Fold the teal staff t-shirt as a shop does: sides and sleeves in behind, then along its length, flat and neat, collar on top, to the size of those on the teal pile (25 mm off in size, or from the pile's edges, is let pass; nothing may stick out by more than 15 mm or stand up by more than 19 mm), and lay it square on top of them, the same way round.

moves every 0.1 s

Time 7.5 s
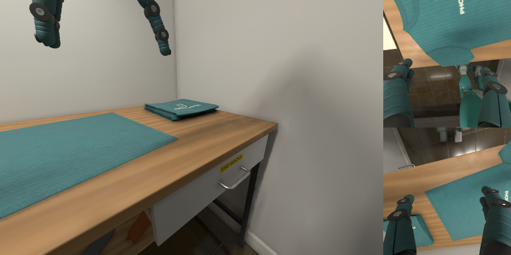C520 R468488306500600500415499448126t500425646i512574647m488574647e539440328 L394485246500600501585500553126t500575645i512426647m488426647e374441174 E468520

hold
hold
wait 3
E514497
E542493
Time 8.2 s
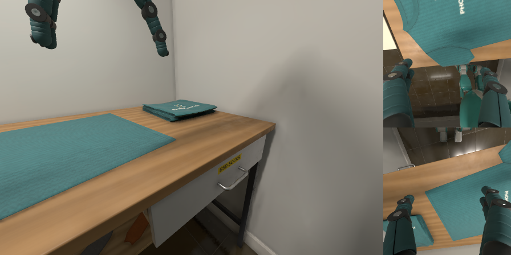C519 R468488307500600500414499448126t500425646i512574647m488574647e539440328 L394485246500600501585500553126t500575645i512426647m488426647e374441175 E469520

E575488
E598485
E602484
E585487
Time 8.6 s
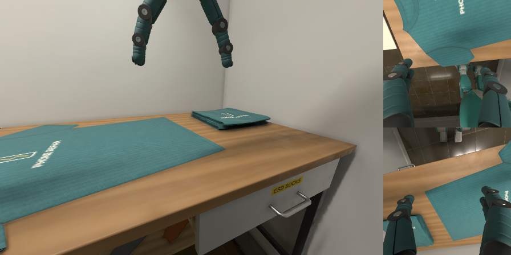C516 R498489311499600500402499482126t500425646i512574647m488574647e573441307 L408486281500600501598500519126t500575645i512426647m488426647e364442221 E489517

E553492
hold
hold
hold
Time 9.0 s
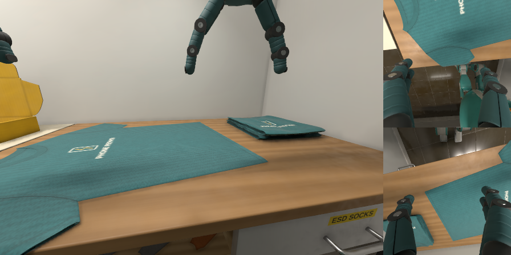C515 R514490310499600500400499500126t500425646i512574647m488574647e586442292 L419487296500600501600500501126t500575645i512426647m488426647e366443245 E500515

hold
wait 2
B501500502
B509500511
B523501527
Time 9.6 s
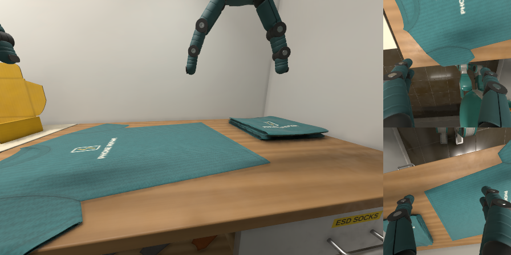C514 R514490310499600500400499500126t500425646i512574647m488574647e586442292 L419487296500600501600500501126t500575645i512426647m488426647e366443246 E500515

B537502544
B547503556
B553504563
B553504563
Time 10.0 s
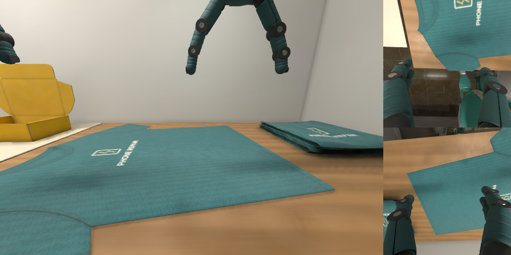C515 R514490310499600500400499500126t500425646i512574647m488574647e586442291 L419487296500600501600500501126t500575645i512426647m488426647e365443245 E500515

B546503556
B536502544
B523501529
hold
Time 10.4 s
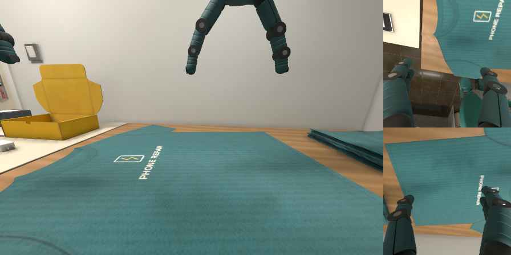C515 R514490310500600499400500500126t500425646i512574647m488574647e586442291 L419487296501600500600499501126t500575645i512426647m488426647e366443245 E500515

hold
hold
hold
hold
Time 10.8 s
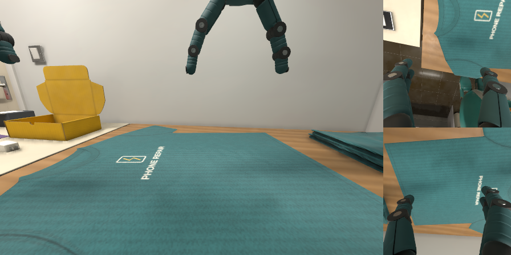C515 R514490310499600500400499500126t500425646i512574647m488574647e586442292 L419487296500600501600500501126t500575645i512426647m488426647e366443246 E500515

hold
hold
Rt500501500i500499500m500499500 Lt500499500i500501500m500501500
R502501502500499500500t500509500i500491500m500491500 L500501502500499500500t500491500i500509500m500509500
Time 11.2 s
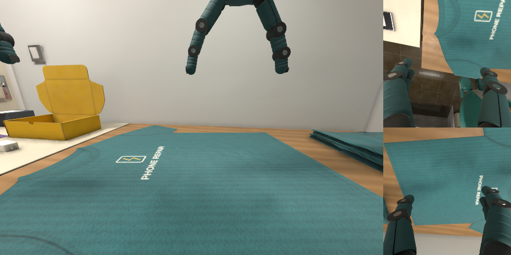C515 R514490310499600500400499500126t500425646i512573647m488573647e586442291 L419487296500600501600500501126t500575645i512426647m488426647e366443246 E500515

R504503504500497500500t500512500i500488500m500488500 L500503505500497500500t500488500i500512500m500512500
R507506507500494500500t500511500i500489500m500489500 L500506509500494500500t500489500i500511500m500511500
R510507510500492500500t500508499i500490499m500490499 L500508513500492500500t500491500i500511500m500511500
R514510514500490500500t500507500i500489500m500489500 L499511516500490500500t500493500i500511500m500511500
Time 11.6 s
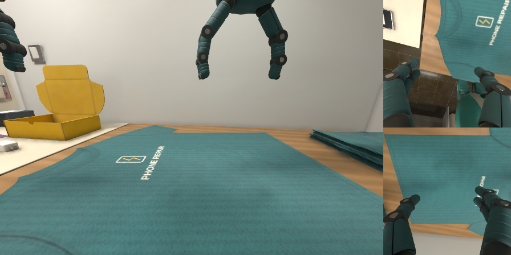C515 R517492313499600500400499492104t500438646i512560647m488560647e588444291 L419489300501600501600499509105t500562646i512440647m488440647e366443248 E500515

R516512516500488500500t500506500i500489500m500489500 L499513519500488500500t500494500i500511500m500511500
R518513518500486500500t500506500i500488500m500488500 L500514522500486500500t500494500i500511500m500511500
R519513520500485500500t500507500i500489500m500489500 L500515523500485500500t500494500i500511500m500511500
R520514520500484500500t500508500i500489500m500489500 L499516524500484501500t500493500i500511500m500511500
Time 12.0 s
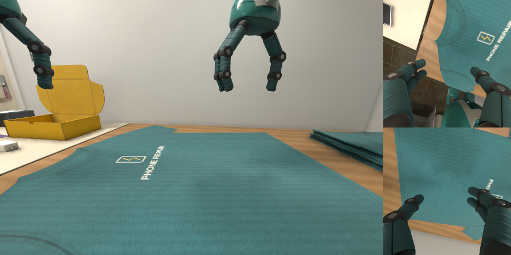C515 R525498320499600499404499472083t500446646i512546647m488546647e593449290 L419495309501600500596499529084t500554646i512453647m488453647e368446254 E500515

R520515520500484500500t500508500i500490500m500490500 L499516525501484501500t500492500i500511500m500511500
R520515520501484500500t500508500i500495500m500495500 L500516525501485500500t500491500i500505500m500505500
R520514520501484500500t500509500i500496500m500496500 L500515524500485500500t500491500i500505500m500505500
R520514520500484500500t500509500e507507497 L499516524500484500500t500491500
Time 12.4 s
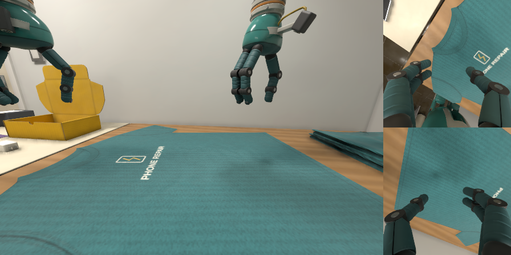C515 R534504329499600500414499450066t500455646i512538647m488538647e597454289 L419502320500600500586500551066t500545646i512462647m488462647e372449262 E500515

R520514520500484500500t500501500i500497500m500497500e505505498 L499516524501484500500t500501500i500501500m500501500
R520515520500485500500t500509498i500490498m500490498 L499515524501485500500t500495499i500507499m500507499e510503515
R520515520500485500500t500502500i500498500m500498500 L500516524500485500500i500501500m500501500
R520514521501484500500t500511498i500494499m500494499 L500515525501484500500t500493499i500504499m500504499
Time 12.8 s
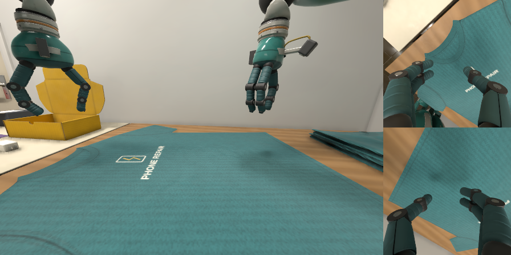C515 R543510338499600499428499431051t500463645i512532646m488532646e599457288 L419509331500600500572500570056t500539645i512466646m488466646e376451269 E500515

R520515520501484500500t500500501i500504501m500504501 L499516525501484501500t500498500i500498500m500498500
R519514520501484500500 L499515524500485501500i500498500m500498500
R520514520500484500500 L500516524500485500500
R520514520500484500500t500498500 L500516525501484500500
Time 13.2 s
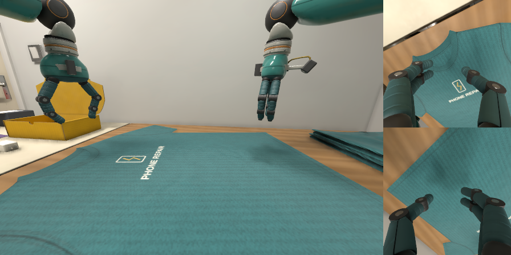C515 R552517347499600499446499416054t500464646i512535647m488535647e599461289 L418516342500600500553500585055t500537645i512465646m488465646e381455276 E500515

R520515520501484500500 L499516525501484500500
R520514521501484500500i500501500m500501500 L499515524500485500500
R520514521500484499500 L500516524500485500500
R519515520500484500500 L500516524501485501500
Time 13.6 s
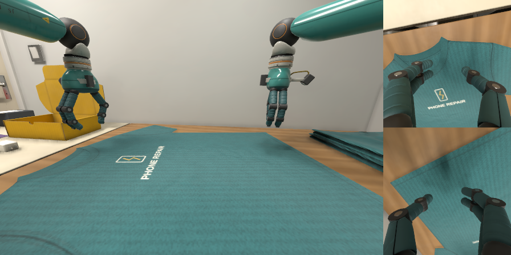C515 R561523356500600499468499405055t500463646i512535647m488535647e597465291 L418523352500600500532500595055t500537645i512465647m488465647e389460284 E500515

R519514519501485500500 L499516524501485501500
R519513519501486500500 L499514523500486500500
R517512517501486500500 L500512520500487500500
R514511514501488500500 L500511517501488500500
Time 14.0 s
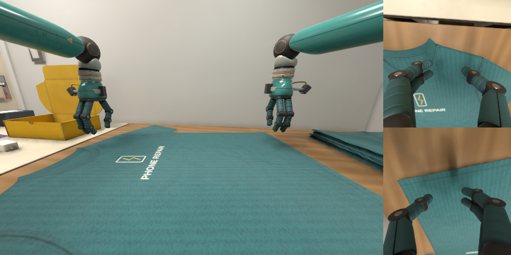C515 R569529364499600500490500401056t500463646i512536647m488536647e593468293 L418529362500600499510501599055t500537645i512465647m488465647e398465290 E500515

R511508512501491500500 L499509514501491500500
R508505509500494499500 L499506510500494501500
R505503505500496499500 L500504507500496501500
R502502502
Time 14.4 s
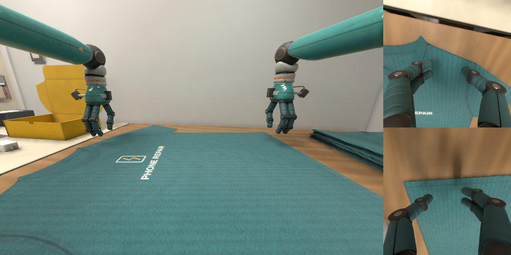C515 R573532368500600500500500400056t500463646i512536647m488536647e589470295 L418532367500600499500501600055t500537645i512465647m488465647e404467294 E500515

R501501501
hold
hold
R500502500 L500502500
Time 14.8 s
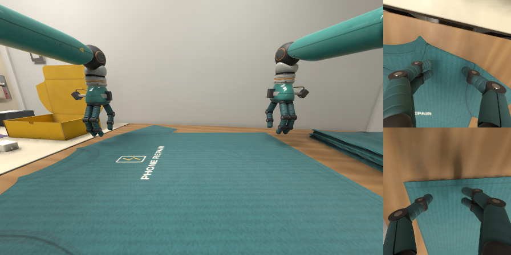C515 R573532368500600500500500400056t500463646i512536647m488536647e588470295 L418532367500600500499500600055t500537645i512465647m488465647e404467294 E500515

R500504500 L501504500
R500507500 L501507500
R500509500 L501509500
R500510500 L501511500
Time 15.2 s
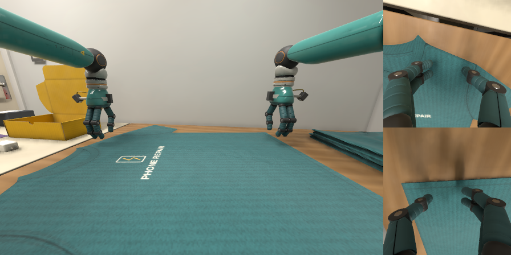C515 R573535368500600500500500400056t500463646i512536647m488536647e588472295 L418535367500600500499500600055t500537645i512465647m488465647e405469294 E500515

R500510500 L501510500
R500510500e499501500 L501509500
R500509500 L501509500
R500506500 L501507500
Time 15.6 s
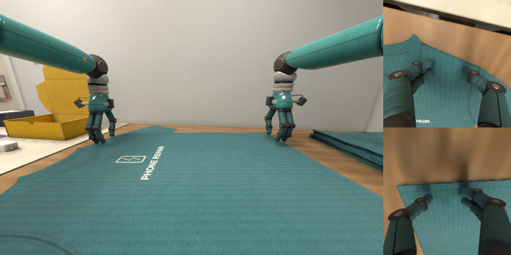C515 R573539368500600500500500400056t500463646i512536647m488536647e588473295 L418540367500600500499500600055t500537645i512465647m488465647e405471294 E500515

R500505500 L500505500
hold
R499501500
hold
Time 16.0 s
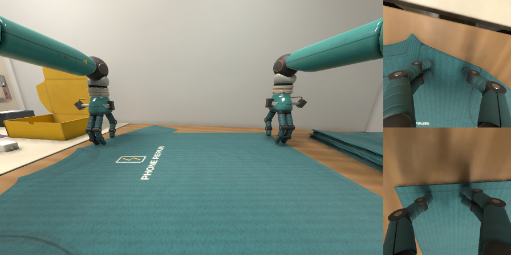C515 R573541368500600500500500400056t500463646i512536647m488536647e587473295 L418541367500600500499500600055t500537645i512464646m488464646e406472294 E500515

Li500499500m500499500
hold
R500501500
L500502500
R500502500
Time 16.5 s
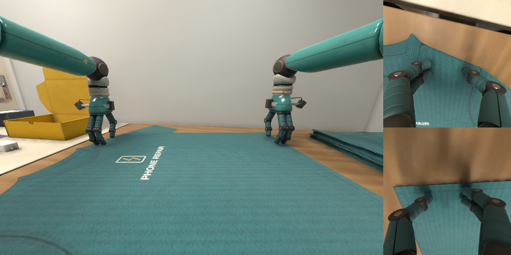C515 R573541368500600500500500400056t500463646i512536647m488536647e587474295 L418541367500600500499500600055t500537645i512464646m488464646e406472294 E500515

R500502500 L500503500
R500502500
Lm500499501
hold
Li500499501
hold
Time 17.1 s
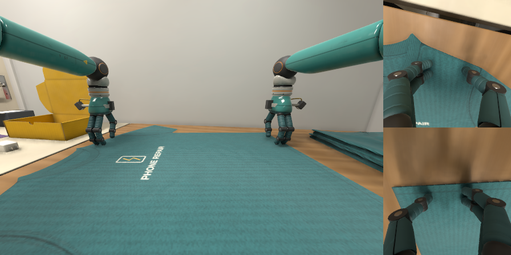C515 R573542368500600500500500400056t500463646i512536647m488536647e587474295 L418541367500600500499500600055t500537645i512464647m488464647e406472294 E500515

R500502501 Lm500498501
R500503501
Li500498500
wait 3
Rt500503500i500498500m500498500 Lt500498500i500502500m500502500
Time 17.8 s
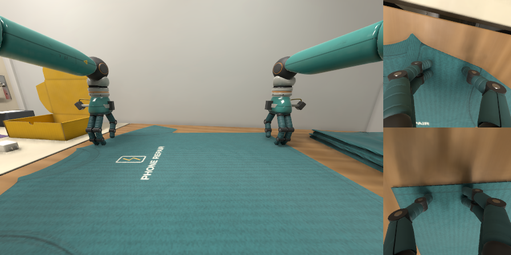C515 R573542368500600500500500400056t500463646i512536647m488536647e587474295 L418541367500600500499500600056t500537645i512464647m488465647e406472294 E500515

Rt500507499i500494499m500494499 Lt500493499i500505499m500505499
Rt500512498i500491499m500491499 Lt500488498i500509499m500509499
Rt500511498i500491499m500491499 Lt500489498i500509499m500509499
Rt500507499 Lt500493499
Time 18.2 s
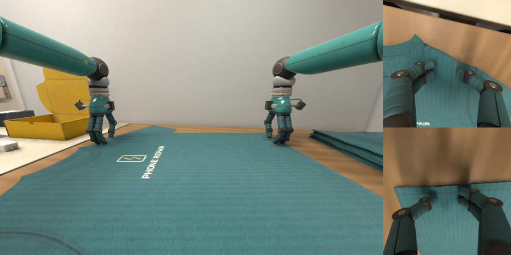C515 R573542368500600500500500400037t500474644i512528646m488528646e587474295 L418541367500600499499501600038t500527644i512471646m488471646e406472294 E500515

Ri500496500m500496500 Lm500505500
Rt500499501i500499500m500499500 Lt500501501i500501500m500502500
Rt500494501i500503500m500503500 Lt500505502i500497501m500498501
Rt500492502i500505501m500505501 Lt500507502i500495501m500495501
Rt500493501i500505501m500505501 Lt500507501m500495501
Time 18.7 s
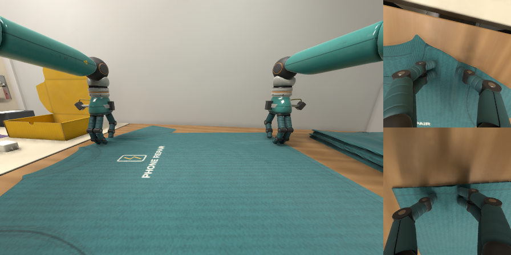C515 R573542368500600500500500400041t500471645i512529646m488528646e587474295 L418541367500600500499500600039t500528645i512471646m488472646e406472294 E500515

R500501500i500505501 Lt500507501i500495501m500495501
Rm500503500 Lt500506501m500495501
Ri500504500 Li500496501
Rt500501500i500501500m500500499 Lt500501500i500499500m500499500
Rt500504500i500497500m500496500 Lt500495499i500503500m500504500
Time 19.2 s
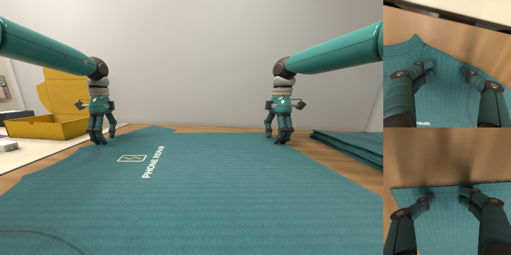C515 R573542368500600500500500400047t500467645i512532646m488531646e587474295 L418541367500600500499500600048t500534646i512468646m488469646e406472294 E500515

Rt500508498i500493499m500493499 Lt500489498i500508499m500508499
Rt500511497i500490498m500491498 Lt500484496i500512498m500512498
Rt500511497i500490498m500491498 Lt500484496i500513497m500513497
Rt500507499m500494499 Li500509498m500510498
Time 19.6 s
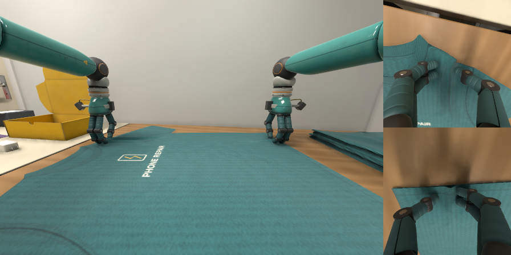C515 R573543368500600500500500400029t500478643i512524645m488523645e587475295 L418541367500600500499500600025t500520642i512478645m488478645e406472294 E500515

Rt500503500i500496500 Lt500496500i500505500m500505500
Rt500500501m500499501 Lt500502502i500500501m500500501
Rt500498501i500500501 Lt500508503i500495502m500495502
Rt500498501m500500501 Lt500511503i500492502m500492502
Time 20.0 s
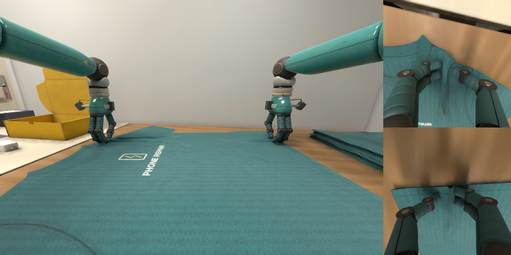C515 R573543368500600500500500400024t500479644i512521645m488520645e587474295 L418541367500600500499500600021t500519643i512481645m488481645e406472294 E500515

Rt500498501i500501501 Lt500510502i500492502m500492502
Rt500498501m500501501 Lt500509502i500493502m500492502
Lt500503501i500498501m500497501
Rt500498501i500501501m500501501 Lt500496500i500502500m500502500
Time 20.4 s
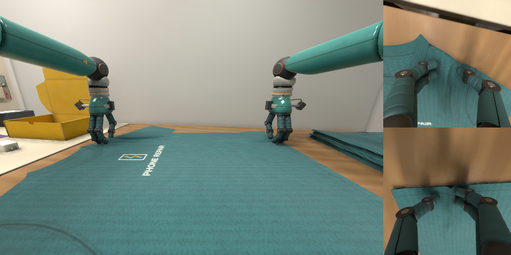C515 R573542368500600500500500400026t500477645i512521646m488521646e587474295 L418541367500600500499500600034t500527645i512476646m488476646e406472294 E500515

Rt500498501i500502501m500502501 Lt500490498i500507499m500507499
Rt500498501i500503501m500503501 Lt500486496i500510498m500510498
Rt500499500i500501500m500501500 Lt500487496i500510498m500510498
Rt500501500
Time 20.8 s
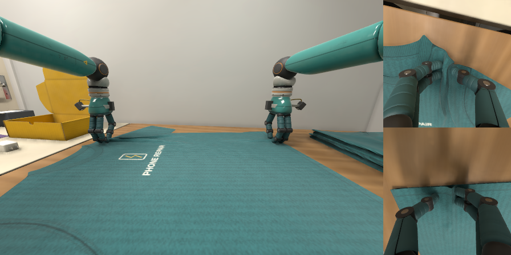C515 R573542368500600500500500400029t500476645i512522646m488522646e587474295 L418541367500600500499500600011t500513642i512485644m488484644e406472294 E500515

Rt500503500i500498500m500498500 Lt500497500
Rt500506498i500496499m500496499 Lt500501502i500501501m500502501
Rt500513496i500491498m500490498 Lt500503502i500500501m500500501
Rt500516494i500487496m500487496 Lt500503502i500499501m500499501
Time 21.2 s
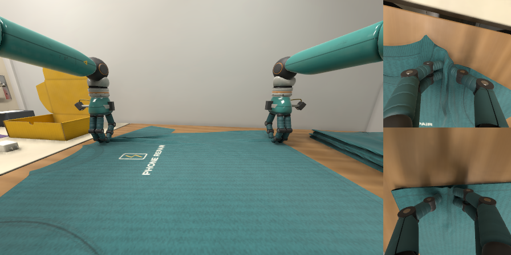C515 R573543368500600500500500400015t500484643i512517645m488516645e587474295 L418541367500600500499500600010t500513643i512486645m488486645e406472294 E500515

Rt500514494i500488496m500488496 Li500499501m500499501
Rt500509497m500491497 Lt500503501i500498501m500498501
Rt500503501i500496500m500496500 Lt500504502i500497502m500497502
Rt500501502i500498501m500498501 Lt500500501i500500501m500500501
Rt500500502 Lt500495498i500503499m500503499
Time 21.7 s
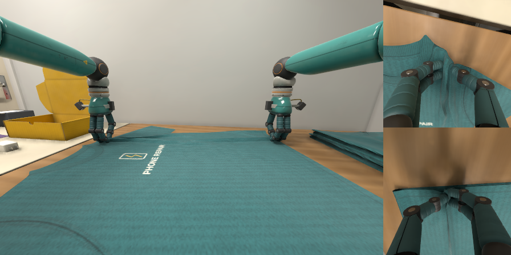C515 R573543368500600500500500400000t500493641i512510644m488509644e587475295 L418541367500600500499500600013t500516644i512485646m488485646e406472294 E500515

Rt500499502i500499501m500499501 Lt500491497i500506498m500506498
Rt500498501 Lt500491497i500507498m500507498
Rt500497501i500501501m500501501 Lt500490496i500508497m500508497
Rt500499503i500500502m500500502 Lt500489495i500510497m500510497
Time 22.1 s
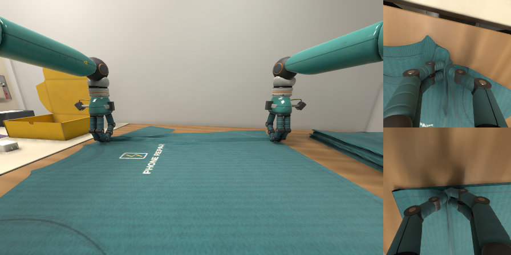C515 R573543368500600500500500400001t500491643i512509645m488509645e587474295 L418541367500600500499500600002t500509642i512489644m488489644e406472294 E500515

Ri500499502m500498502 Lt500481490i500517493m500516493
Rt500501502i500498501 Lt500480489i500517493m500517493
Rt500504500i500496500m500495500 Li500517492
Rt500505500i500495500m500494500 Lt500480488m500517493
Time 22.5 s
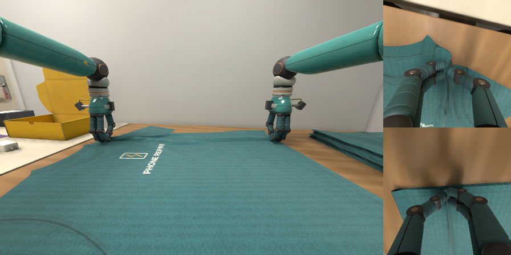C515 R573542368500600500500500400000t500491646i512508647m488507647e587474295 L418541367500600500499500600000t500508642i512491644m488491644e406472294 E500515

Rt500506500i500495500m500494500 Lt500479488i500518492
Rt500501499i500494499m500493499 Lm500517492
Ri500492499m500497499
Rt500510496i500493497m500492496
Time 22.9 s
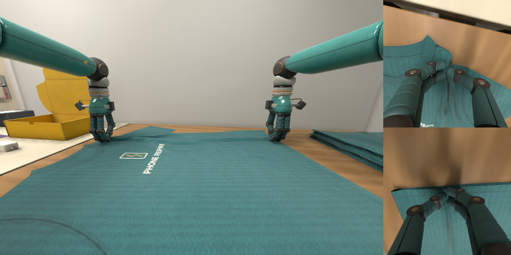C515 R573542368500600500500500400000t500489647i512505648m488506648e587474295 L418541367500600500499500600000t500508642i512491645m488492644e406472294 E500515

Rt500522490i500486493m500484492
Rt500531482i500479488m500477487
Rt500532480i500477487m500474486
Ri500479488
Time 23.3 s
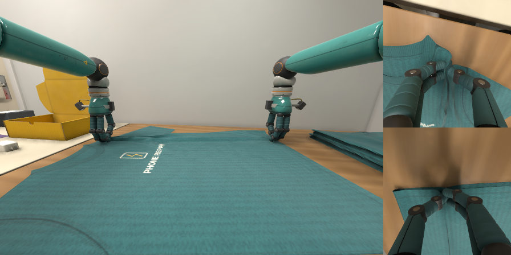C515 R573542368500600500500500400000t500493646i512499644m488506648e587474295 L418541367500600500499500600000t500508642i512491645m488492644e406472294 E500515

Ri500483490
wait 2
R500500500t500527483i500487492m500477487
R500498500t500517491i500495497m500486493
R500496501t500496498i500513501m500505498
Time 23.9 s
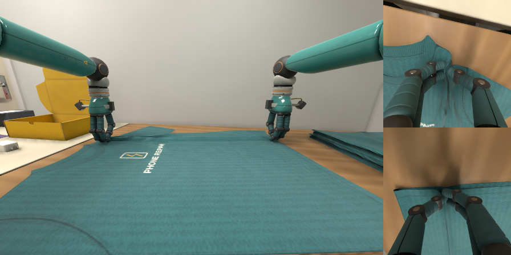C515 R573541368500600500500500400000t500493646i512499644m488506648e588474295 L418541367500600500499500600000t500508642i512491645m488492644e406472294 E500515

R500495501t500498499i500509502m500502499
Rt500488499i500519502m500511499
R499498501t500480501i500520502m500520500
R499499502t500475501i500525501m500525500
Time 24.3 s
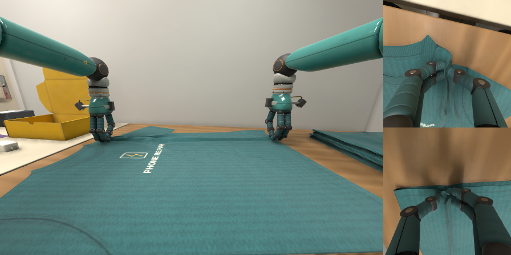C515 R573540368500600500500500400022t500479645i512519647m488519646e587473295 L418541367500600500499500600000t500508642i512491645m488492644e406472294 E500515

R498499502499500500500t500474500i500526500m500527500
R498499502t500478500i500524500m500523500 Li500518491
R499498503
R499499503499500500500t500492500
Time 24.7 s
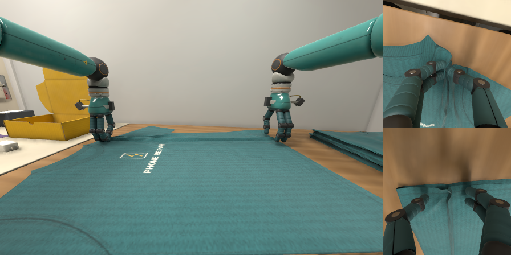C515 R572539369500600499500499400072t500455646i512544647m488544646e585473296 L418541367500600500499500600000t500508642i512491645m488492644e406472294 E500515

R498499502
R498499502499500500500i500501500
R499498502
R498499503499500500500
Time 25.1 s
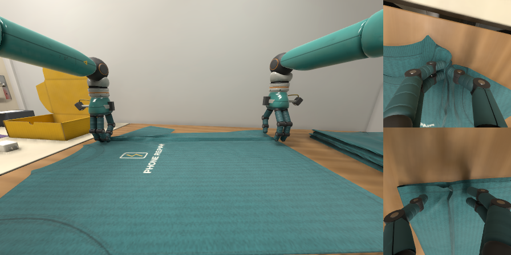C515 R571539370500600497500497400076t500453646i512546647m488546646e582473297 L418541367500600500499500600000t500508642i512491645m488492644e406472294 E500515

R499499503
R499499502
hold
R500500501
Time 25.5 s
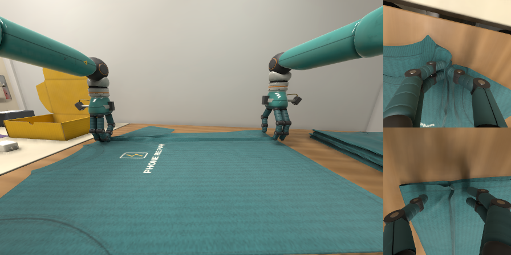C515 R571538371500600497500497400076t500453646i512546647m488546646e579473298 L418541367500600500499500600000t500508642i512491645m488492644e406472294 E500515

hold
hold
hold
R498503500500502500500
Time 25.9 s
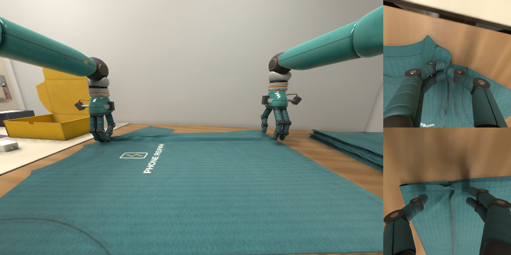C515 R571538371500600497500497400076t500453646i512546647m488546646e578473298 L418541367500600500499500600000t500508642i512491645m488492644e406472294 E500515

R496505501500503500500
R496507501500504500500
R497507501500505500500
R498507500
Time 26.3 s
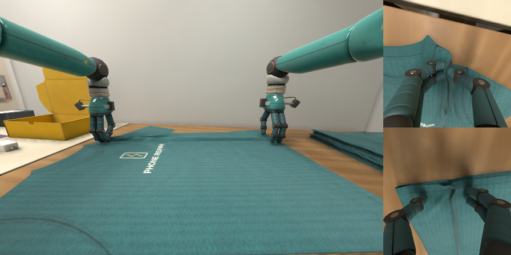C515 R570541371500600497494497400076t500453646i512546647m488546646e577475299 L418541367500600500499500600000t500508642i512491645m488492644e406472294 E500515

R499506500
R500505500
R500503501
hold
